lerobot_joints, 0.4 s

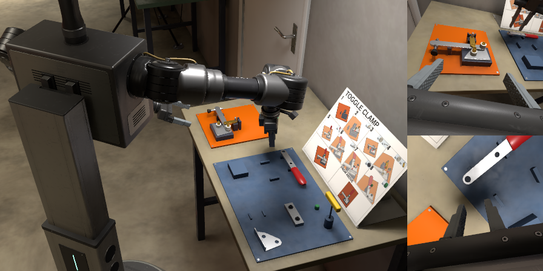R joints 67 55 -88 86 -73 -18 16, 491 -463 941, 3 -10 -99, -97 -25 0, 34. L joints 29 16 -66 93 -14 -22 -144, 489 -107 965, 42 -81 -41, -89 -46 0, 110. Torso joints 911. Camera -900 -823 2086, 71 33 -62, 41 -91 -2
{"right_j1.pos": 66.8, "right_j2.pos": 54.6, "right_j3.pos": -88.0, "right_j4.pos": 86.2, "right_j5.pos": -73.3, "right_j6.pos": -17.8, "right_j7.pos": 15.6, "right_grip.pos": 31, "left_j1.pos": 29.0, "left_j2.pos": 15.8, "left_j3.pos": -66.0, "left_j4.pos": 93.4, "left_j5.pos": -13.9, "left_j6.pos": -21.8, "left_j7.pos": -144.3, "left_grip.pos": 100, "t1.pos": 911.2}

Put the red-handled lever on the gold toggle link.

{"right_j1.pos": 63.8, "right_j2.pos": 57.2, "right_j3.pos": -84.2, "right_j4.pos": 82.4, "right_j5.pos": -73.1, "right_j6.pos": -14.3, "right_j7.pos": 26.6, "right_grip.pos": 31, "left_j1.pos": 29.0, "left_j2.pos": 15.8, "left_j3.pos": -66.0, "left_j4.pos": 93.2, "left_j5.pos": -13.8, "left_j6.pos": -21.7, "left_j7.pos": -144.4, "left_grip.pos": 100, "t1.pos": 912.3}
